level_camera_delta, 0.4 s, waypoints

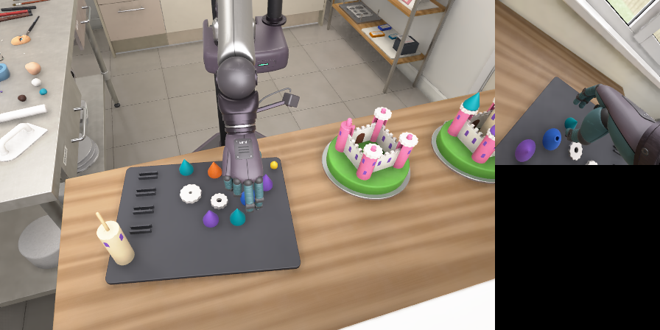R 3 579 424, 0 100 0, 10 0 -100, 52, tips 15 13 125, 24 80 126, 6 80 125, -10 40 66, -21 39 59. Camera 678, -1 76 65, 100 1 0

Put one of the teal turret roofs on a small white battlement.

R468520490500500500499t500500500i500500500m500501500r500500500l500500500
